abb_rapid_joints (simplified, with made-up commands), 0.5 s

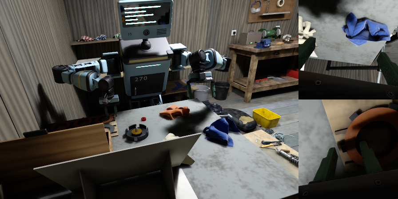R joints 129 69 -106 134 -94 82 63, 378 -289 33, 1 0 -100, 3 -100 0, 41. L joints 114 44 -67 110 -114 90 -127, 588 195 173, 52 -8 -85, 14 99 -1, 110. Torso joints 360. Base. Camera 1360 -221 558, -90 16 -42, 20 98 -7
T_ROB_R: MoveAbsJ [128.7,68.6,-105.7,133.7,-93.7,82.1,63.4], v10, fine, tool0;
T_ROB_R: g_MoveTo 40.9;
T_ROB_L: MoveAbsJ [113.5,43.8,-67.2,109.7,-114.5,90.0,-127.0], v10, fine, tool0;
T_ROB_L: g_MoveTo 110.0;
Set_torso [360.3];
Set_base [0.0,0.0,0.0];

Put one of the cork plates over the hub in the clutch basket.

T_ROB_R: MoveAbsJ [127.6,68.5,-106.1,133.3,-94.9,81.2,63.2], v20, fine, tool0;
T_ROB_R: g_MoveTo 0.9;
